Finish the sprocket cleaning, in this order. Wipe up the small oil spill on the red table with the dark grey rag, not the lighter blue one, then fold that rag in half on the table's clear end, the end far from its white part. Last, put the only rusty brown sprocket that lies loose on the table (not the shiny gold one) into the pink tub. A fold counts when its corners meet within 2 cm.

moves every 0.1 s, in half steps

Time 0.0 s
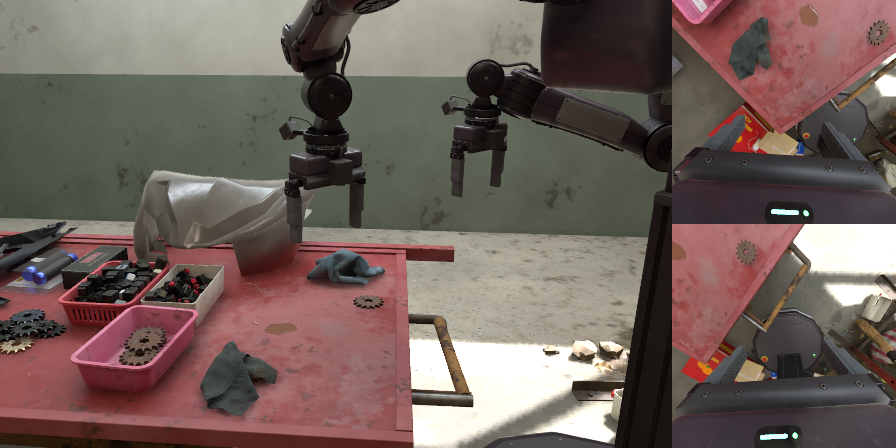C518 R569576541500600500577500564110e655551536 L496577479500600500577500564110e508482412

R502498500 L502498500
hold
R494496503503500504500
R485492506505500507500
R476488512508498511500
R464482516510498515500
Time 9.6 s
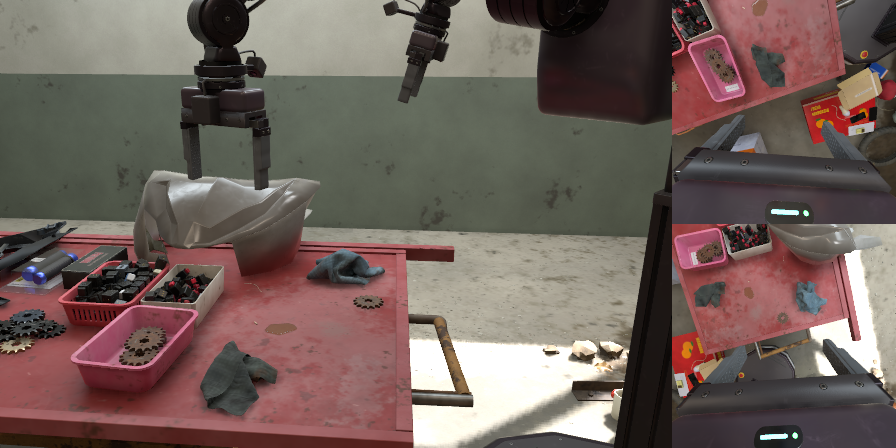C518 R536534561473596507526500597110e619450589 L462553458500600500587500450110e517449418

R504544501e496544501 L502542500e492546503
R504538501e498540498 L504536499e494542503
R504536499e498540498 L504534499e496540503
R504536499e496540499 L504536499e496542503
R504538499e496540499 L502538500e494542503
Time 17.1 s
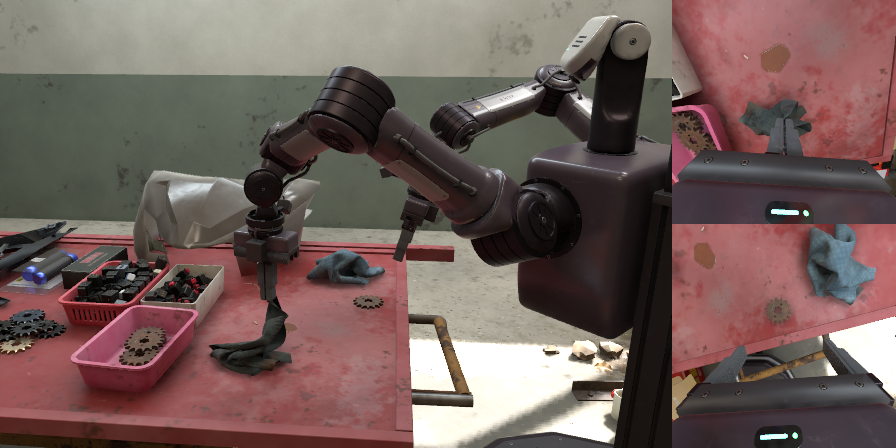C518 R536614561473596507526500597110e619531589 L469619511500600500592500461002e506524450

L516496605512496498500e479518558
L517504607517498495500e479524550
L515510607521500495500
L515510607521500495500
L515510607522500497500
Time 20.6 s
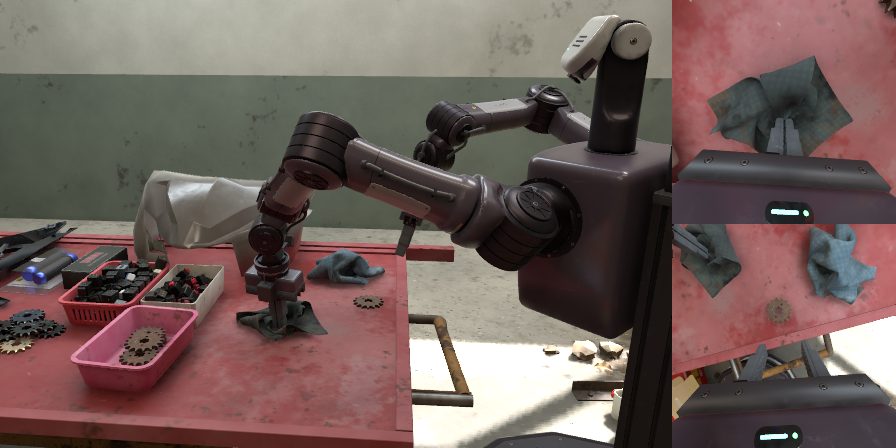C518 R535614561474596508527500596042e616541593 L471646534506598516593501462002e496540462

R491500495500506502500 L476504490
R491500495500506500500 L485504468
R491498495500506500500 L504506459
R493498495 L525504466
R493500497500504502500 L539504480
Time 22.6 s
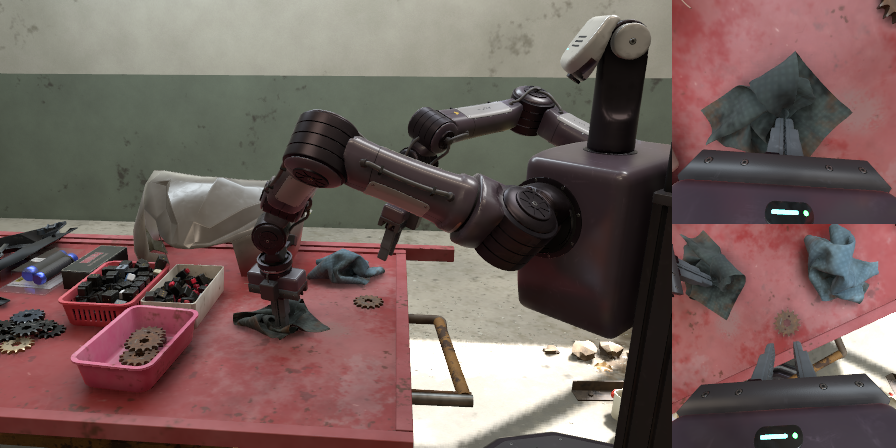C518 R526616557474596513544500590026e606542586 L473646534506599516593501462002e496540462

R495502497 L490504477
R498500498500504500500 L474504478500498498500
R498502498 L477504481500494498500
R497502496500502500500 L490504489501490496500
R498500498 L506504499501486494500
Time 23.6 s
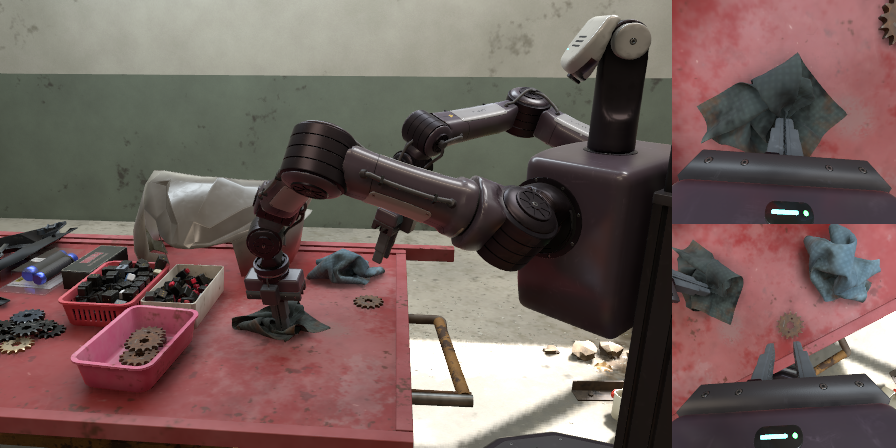C518 R523617556474596514548500588026e603542583 L473646533511597521598493480002e495543456

R500502498500502500500 L524504508502484490500
R500502498500502500500 L524504508502484490500
R498500498 L524504508503482491500
R498500498500502502500 L521504507503482491500
L521504507502484490500e498506498
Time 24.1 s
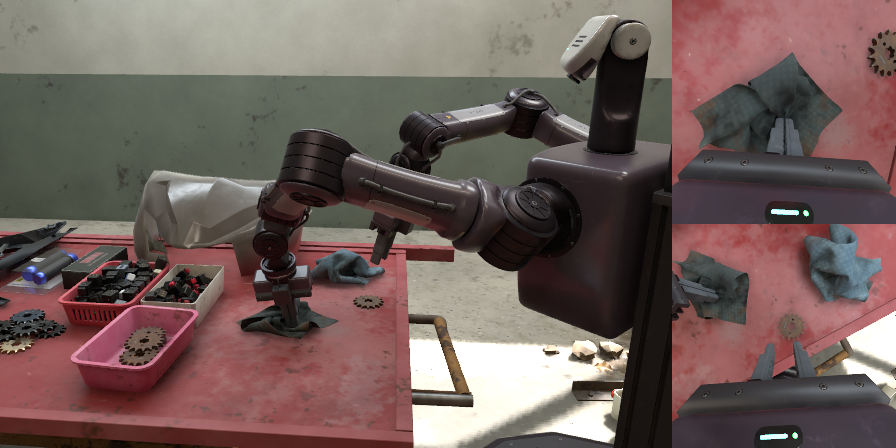C518 R522618555474595515550500587026e602543583 L478646535514595526599486496002e494545453

R500500500500502500500 L524504508502484490500e500498502
R498500498 L524502508503484491500e500498502
R498502498500502500500 L522502509503484491500
R500500498 L521502507502484490500
R500500498500502500500 L517502505503488491500
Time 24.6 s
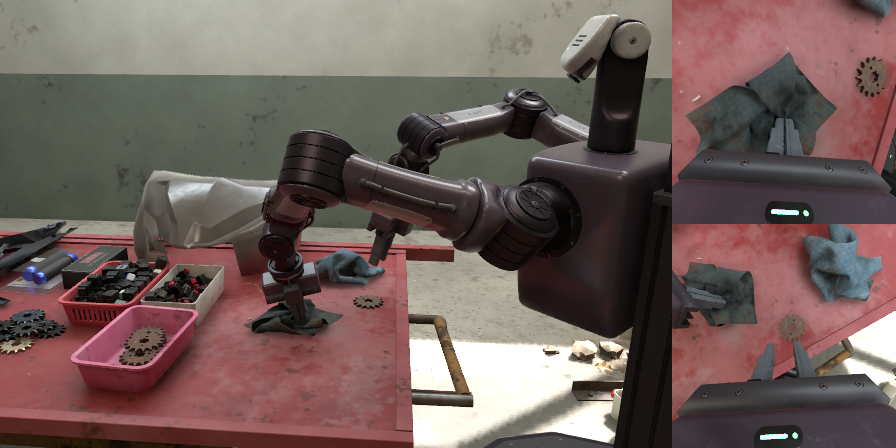C518 R522618555475596515551500586026e601543582 L483645538518593531597478510002e495545452

L512500502501494496500
R495506497500502500500 L508496501501498496500
R485514492500504502500 L504488499505502495500
R472526486500504502500 L500478498507506495500
R462536480500506500500 L499468496509506493500
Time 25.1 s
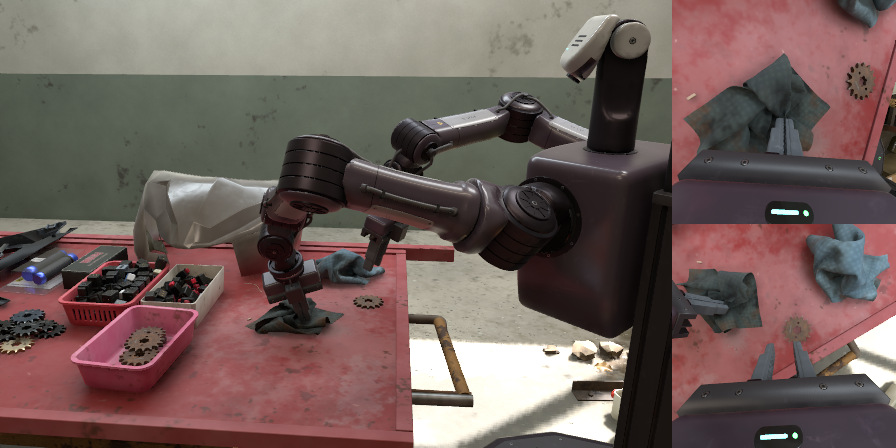C518 R518622553475595516554500584026e597545579 L484643538522591535596473510002e495546449

R458540478500508502500 L497464496511508490500
R456540477500508502500e458526452 L497464496513508490500
R460536480500508502500e462522451 L498466498511506492500
R467530481500506502500 L499472496509506495500
R476522490500504502500 L502480498505506495500
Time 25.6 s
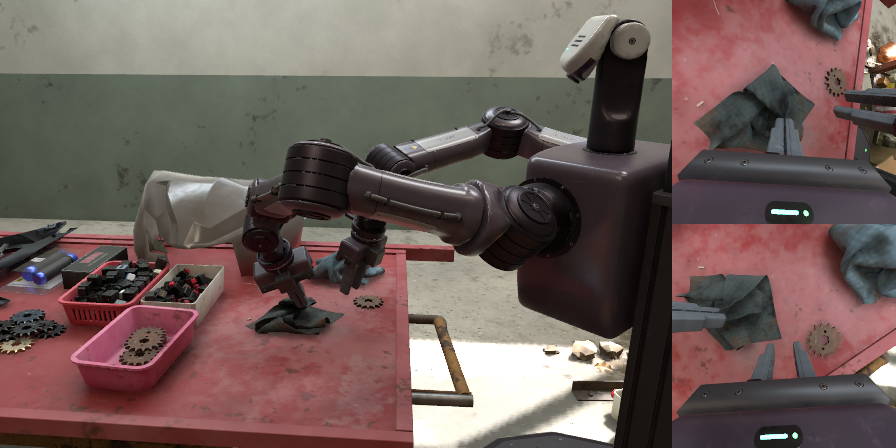C518 R506633548476595518560500580026e587551567 L483634537531585542594465500002e496546443

R487512494 L502486500503502495500
R495506497500502500500e493518491 L502492500
R500500498e495514495
hold
hold
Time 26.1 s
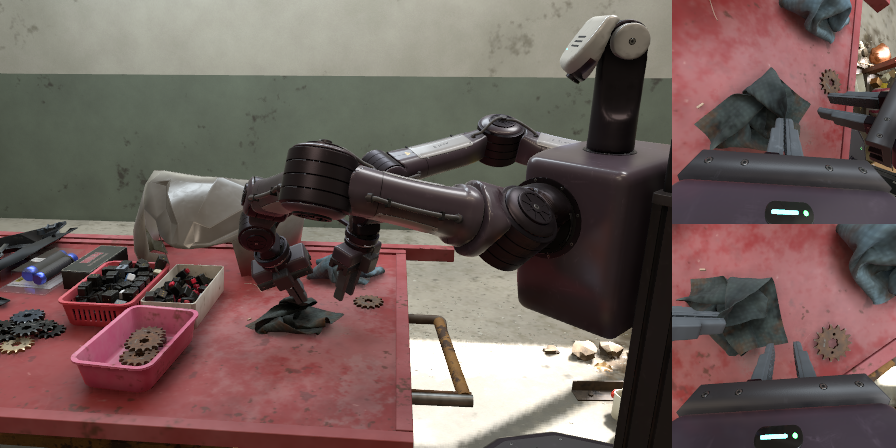C518 R504635547476595519561500579026e585554565 L482633537534584543593463499002e496547443

hold
hold
R498506502500494502500
R494514503498488502500
R490522504496484503500
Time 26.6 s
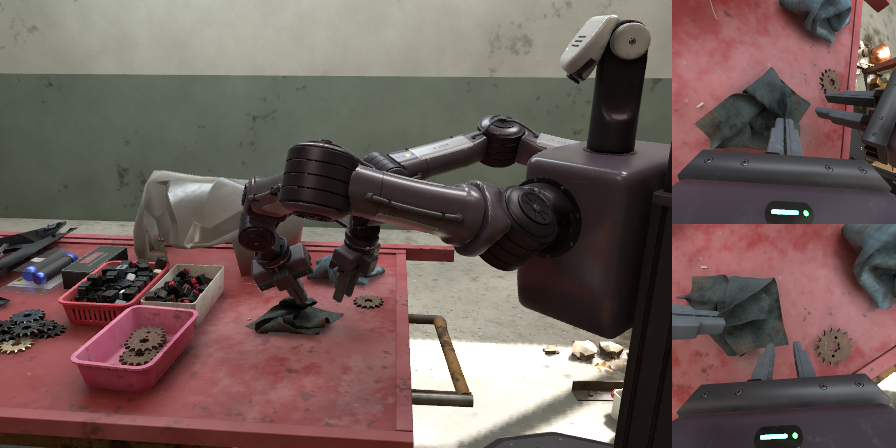C518 R503636547474595517557501582026e586555566 L482633537534584543593463499002e496547443

R488524504498482502500 L502498500500502500500
R492522503498486500500
R496518503498492500500
R498518502
R500520500500498502500
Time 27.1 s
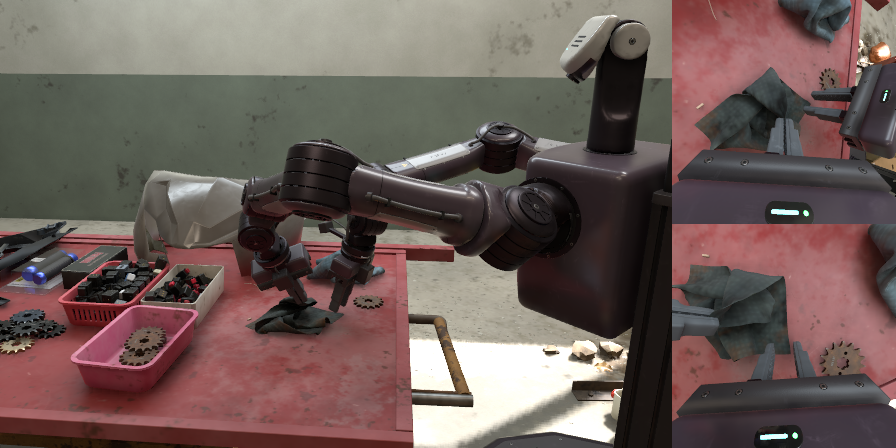C518 R500643548472595513548502587026e586559567 L482633537534584543593463498002e496546443

R502520498
R502516500
R502508500
hold
hold
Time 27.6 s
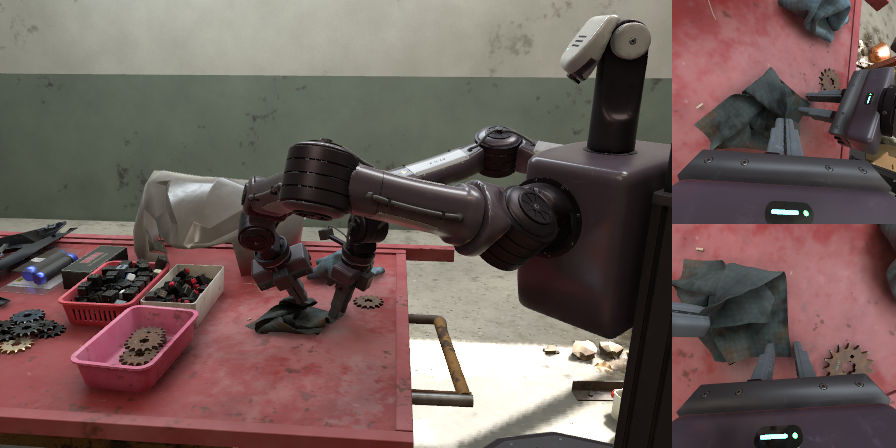C518 R500646548471595513548503588026e586561567 L483633537534584543593463498002e496546443

R504504499500500498474
hold
hold
hold
hold
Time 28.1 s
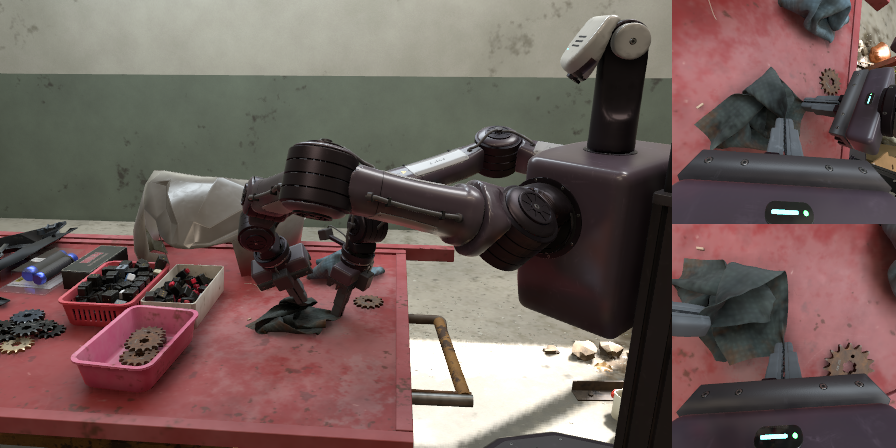C518 R500646547472595512548503588002e585561567 L482633537534584543593463498002e496546443

hold
hold
hold
R505490503500494500500e503506508 L495486495500504502500
R505472503500486502500e509498517 L490472489499510506500
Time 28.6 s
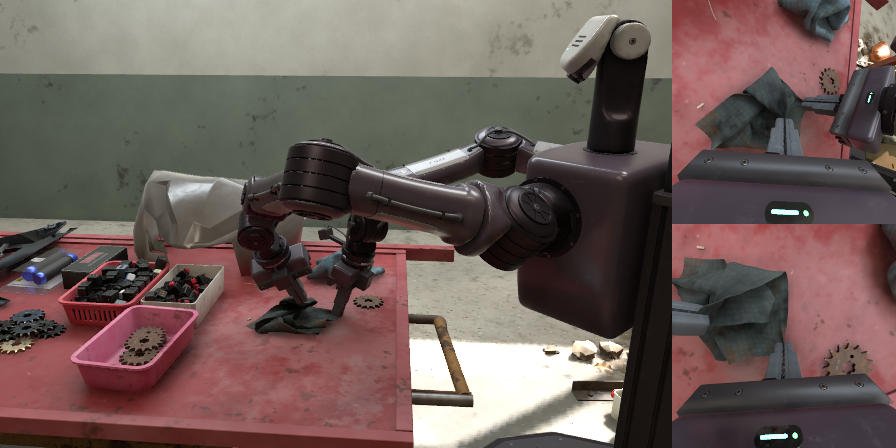C518 R500645548472595512546503589002e586561568 L482632536534584542593464497002e496546443

R504446501501478504500 L485454484498518510500
R504426501501472504500 L479440479498522512500
R505420503501468504500 L476434477498524512500
R507420503501466504500 L474434476496526513500
R507420503500466502500 L474434476496526515500
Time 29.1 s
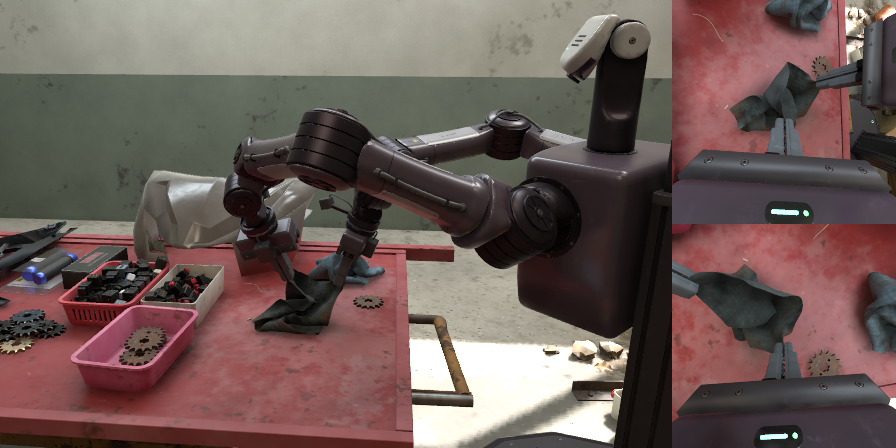C518 R501627549466594504520503598002e592552575 L475616531532588534594474478002e500535445

R507420503500466502500e519456507 L474434476496526515500
R504418501501466504500e521456505 L474434474496526513500
R504420501501466504500e521462503 L476434475496528513500
R508426499501466504500e519468503 L478440475498528514500
R510432496501466504500e516470501 L484446474498526514500
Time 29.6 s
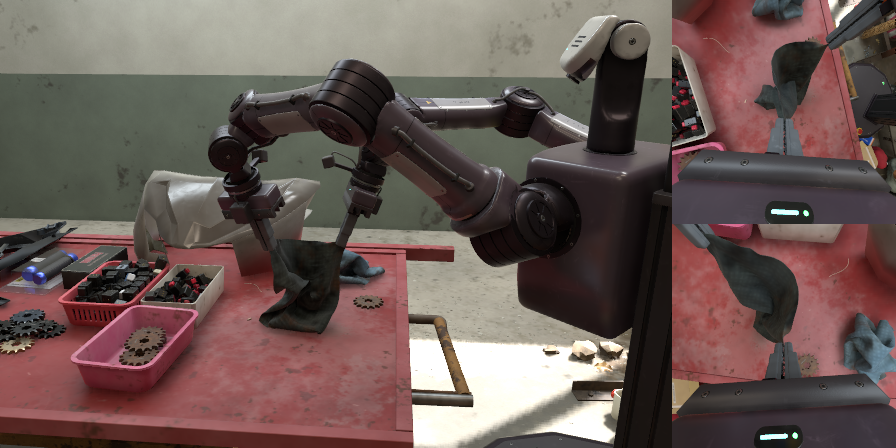C518 R502605549463593493487503599002e598540577 L468599524527593524588486455002e508521453

R515436490501466504500e518472501 L491450467496526515500
R522438484501466504500e518472501 L498452460496526515500
R530440475501468504500e521474503 L508454448498526512500e527476490
R537446464499468504500e521476505 L517460441498526512500e522484472
R540456461501468504500 L525470437496526513500e527484465
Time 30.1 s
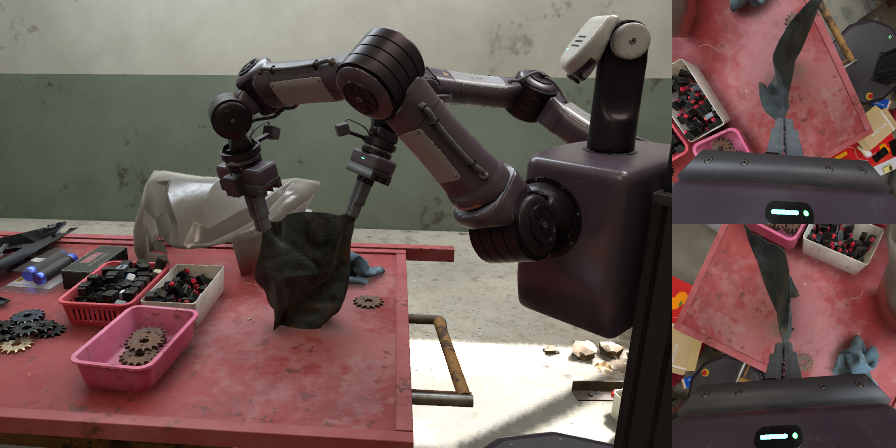C518 R508588543464591481456501590002e605532579 L467586512520597516575496434002e516513450

R539464464500470502500 L527476441496524513500e533480466
R530474471500476502500 L523482456497518509500
R521482480498484502500 L516488471497512507500
R513490490498490500500 L509494482499506504500
R507494495 L507496491500504502500
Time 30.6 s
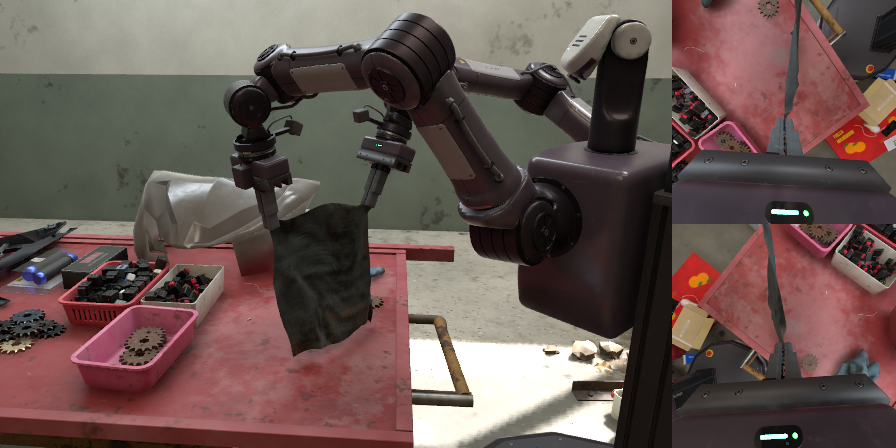C518 R515582536467591474439500579002e609529580 L472582501514598511565500424002e524509442

R505498495500498500500 L503496495
hold
hold
hold
R502498500
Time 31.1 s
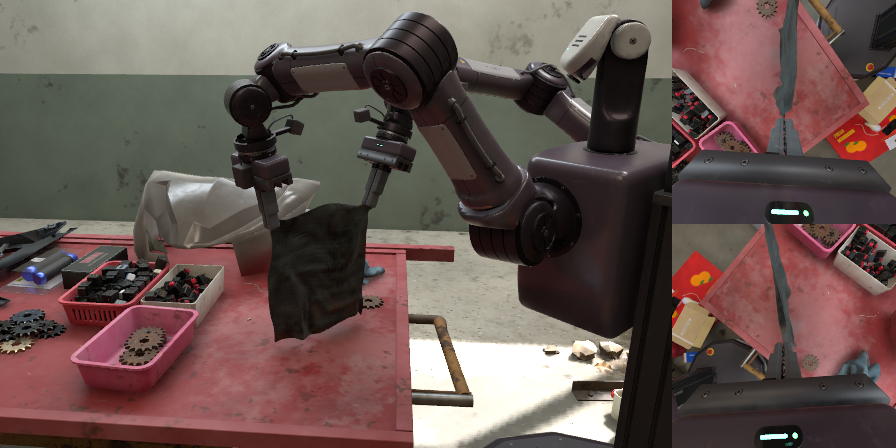C518 R516582536467591474439501579002e609529580 L472582500514598512564500423002e524509442

hold
L504498499
hold
L504500499
hold
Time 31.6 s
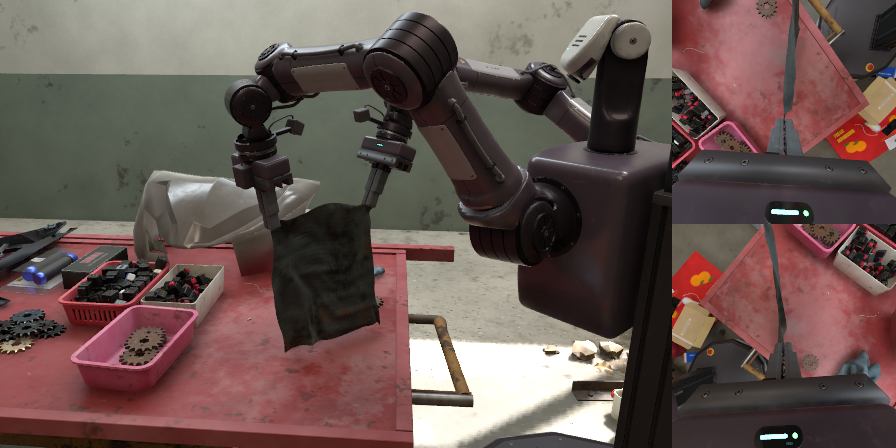C518 R515582536467591474439501579002e609529580 L473582500514598512564500423002e524509441

L502498500
hold
hold
hold
hold
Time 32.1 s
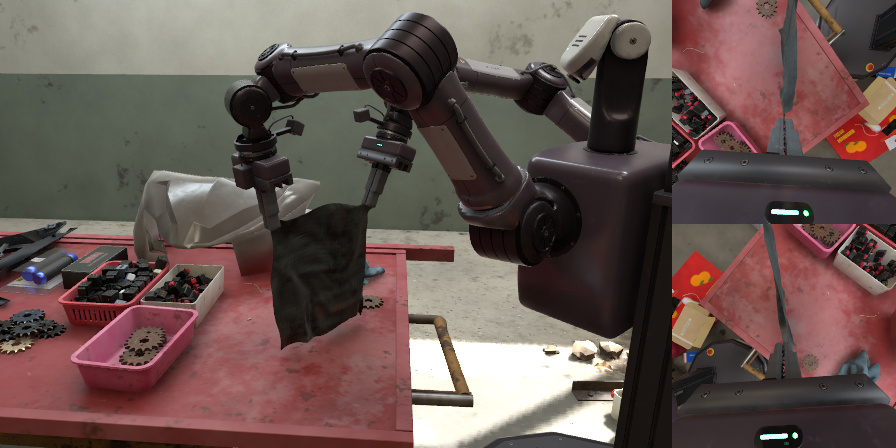C518 R515582536467591474439501579002e609529580 L473582500514598512564500423002e524509441

hold
hold
hold
hold
hold
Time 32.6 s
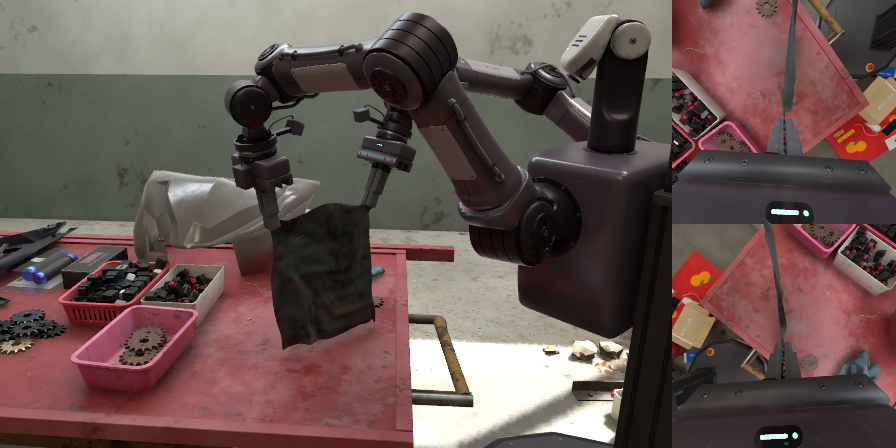C518 R515582536467591474439501579002e609529580 L473582500514598512564500423002e524509441

hold
hold
hold
hold
hold
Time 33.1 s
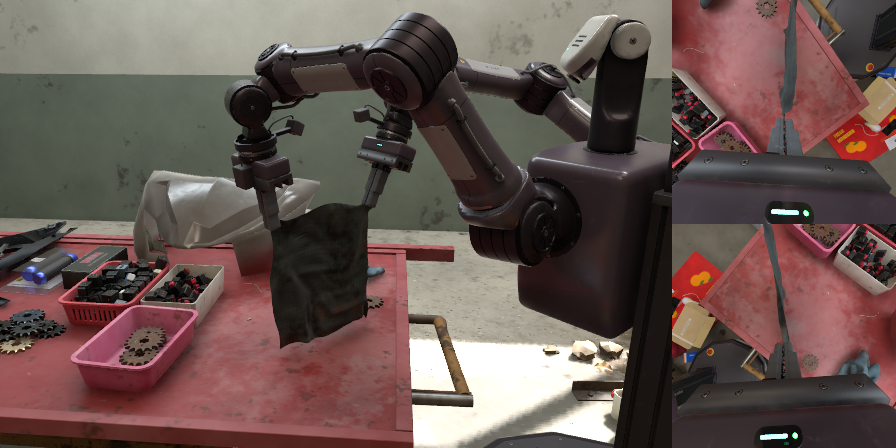C518 R515582536467591474439501579002e609529580 L473582500514598512564500423002e524509441

hold
hold
hold
hold
hold
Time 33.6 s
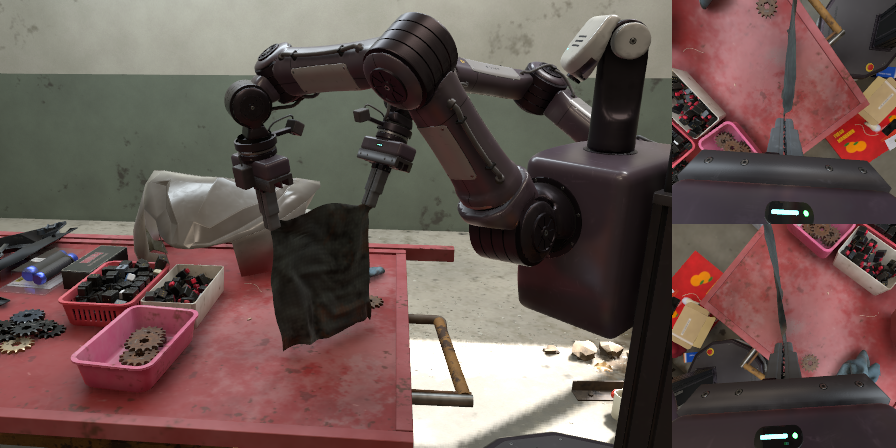C518 R515582536467591474439501579002e609529580 L473582500514598512564500423002e524509441

hold
hold
hold
hold
hold
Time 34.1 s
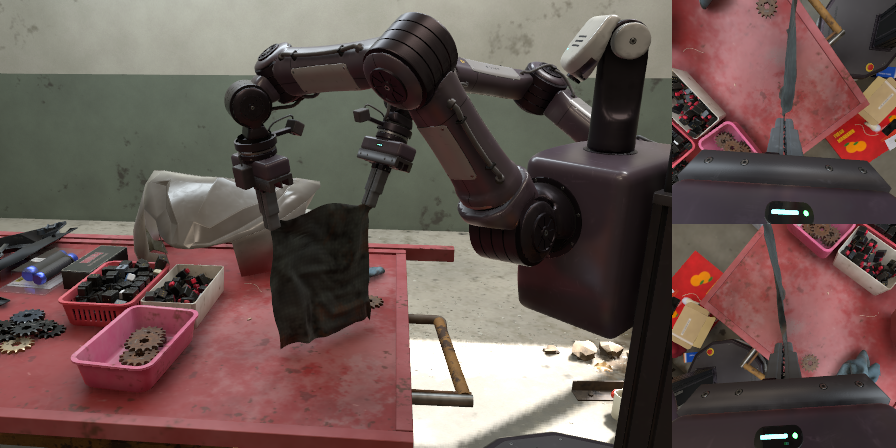C518 R515582536467591474439501579002e609529580 L473582500514598512564500423002e524509441

hold
hold
hold
hold
hold
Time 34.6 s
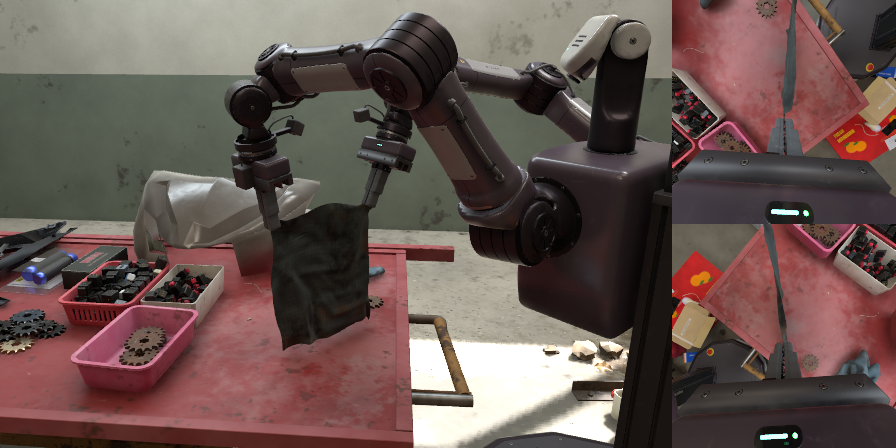C518 R515582536467591474439501579002e609529580 L473582500514598512564500423002e524509441

hold
hold
hold
hold
hold
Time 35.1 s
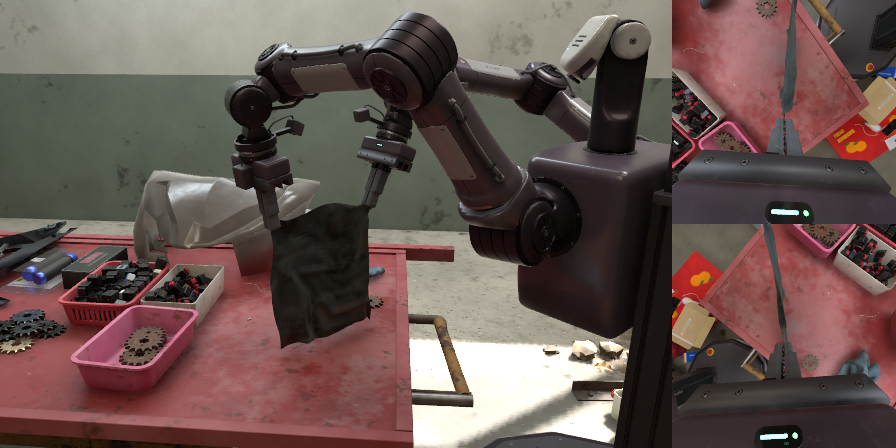C518 R515582536467591474439501579002e609529580 L473582500514598512564500423002e524509441

hold
hold
hold
hold
hold
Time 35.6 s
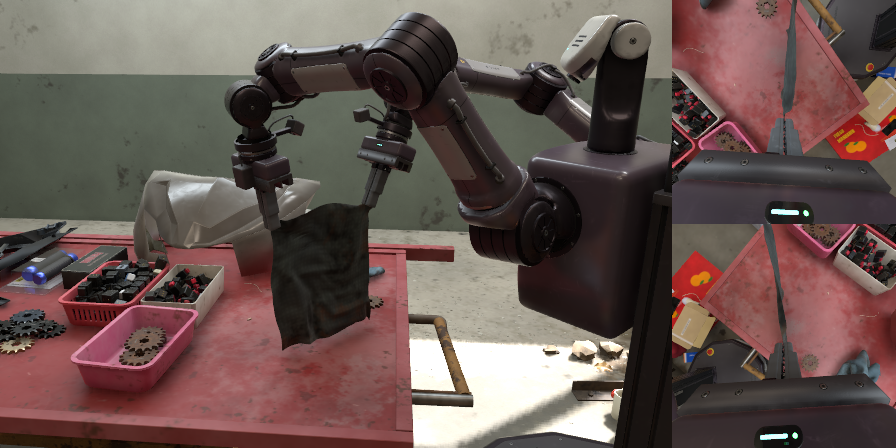C518 R515582536467591474439501579002e609529580 L473582500514598512564500423002e524509441

hold
R499514506 L497514505
R494528515 L490528512
R480534529 L478534528e461524524
R468532541 L468532539e454526542
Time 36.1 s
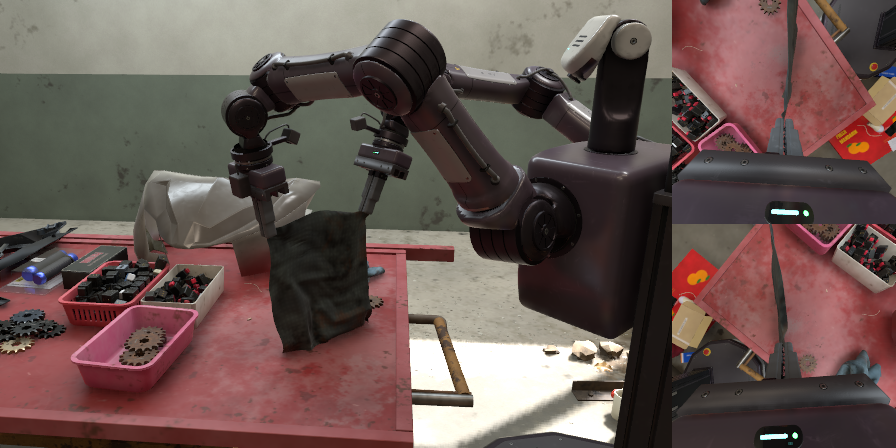C518 R513587539467591474439501579002e608532581 L470587503514598511564500423002e519512444

R463532546 L462532544e459522551
R465532546500500502500 L463530546e465520550
R466534544503502506500 L464532544503500506500e461532538
R466538544503502508500 L466536544505498507500e462538528
R468540539503502506500 L468540541507498505500
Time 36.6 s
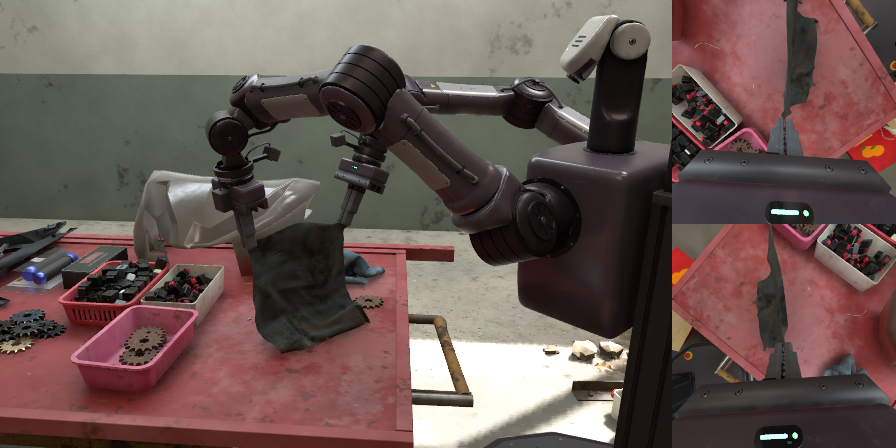C518 R502597552465590475439498579002e603537580 L459597516512599513564502424002e509519455

R468542539503502506500 L468542539507498505500
R470546539501504508500 L469546537507498505500
R471548537501504508500 L471546537507500507500
R473548537503502508500 L473548535507500507500
R475550532503502508500 L475550532507498505500
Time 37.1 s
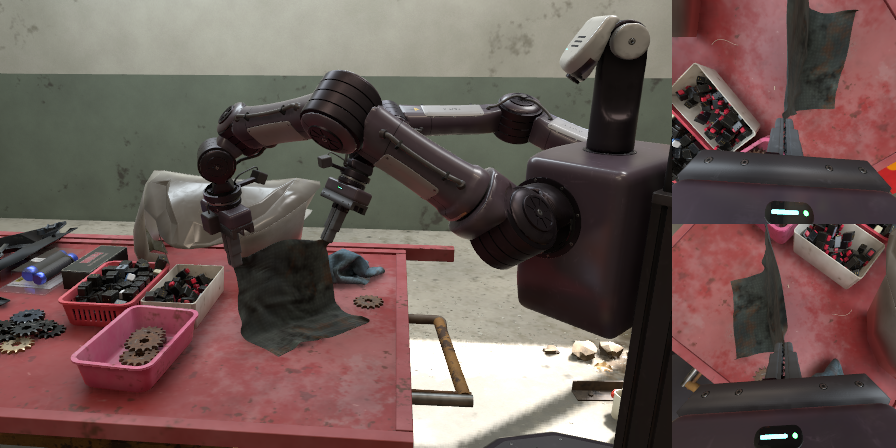C518 R493611563459588477441493581002e599546580 L450611527507598519565510424002e503527461

R477552532501504508500 L475552532507498505500
R478552530501504508500 L476552530507498507500
R481544523503502506500 L483542523
R488532516503502504500 L488532514505500503500
R495520509501502504500 L493520509503500504500
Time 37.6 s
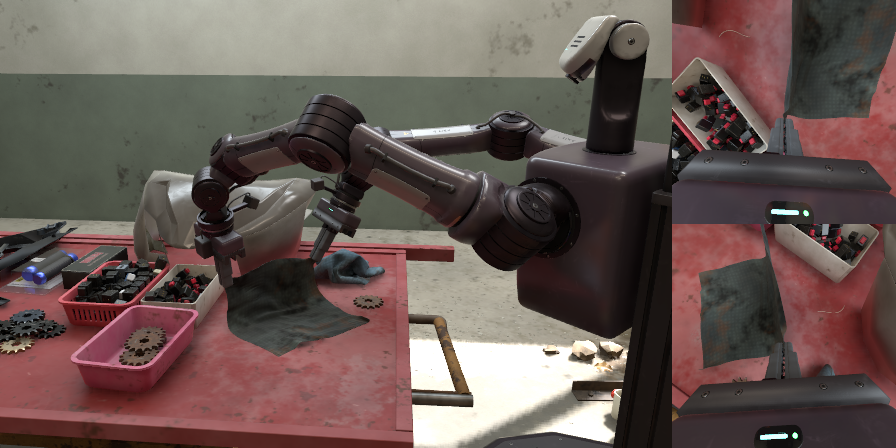C518 R487624570454586480444489582002e596555580 L444624534503597524565516426002e498535465

R499510504 L499510504
R502502502 L502502502500500502500
L502498500
hold
R502498500
